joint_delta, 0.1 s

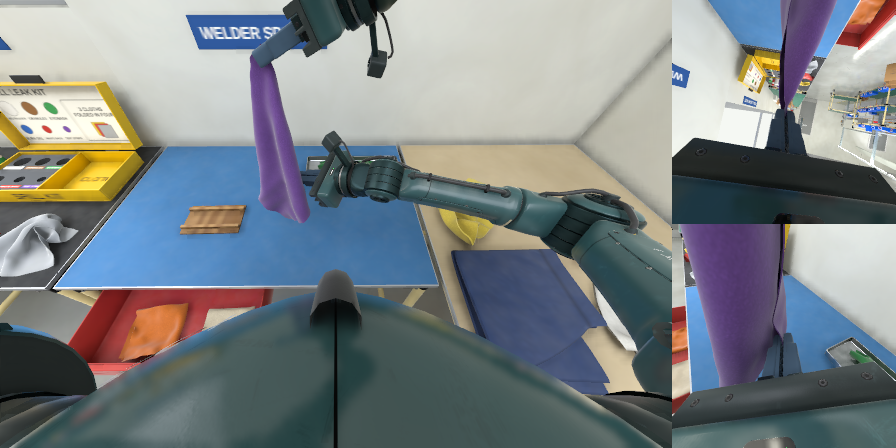R joints 65 30 -82 105 36 -28 15, 509 79 996, 49 79 -37, 87 -39 32, 2. L joints 138 -14 -133 68 110 -115 -53, 482 98 1238, 16 87 -47, -98 18 -1, 2. Torso joints 414. Base. Head 0 52. Camera 105 0 1335, 62 0 -78, 0 -100 0

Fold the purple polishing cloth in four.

R500500500500500500500498 L500500500500500500500501 B500500500
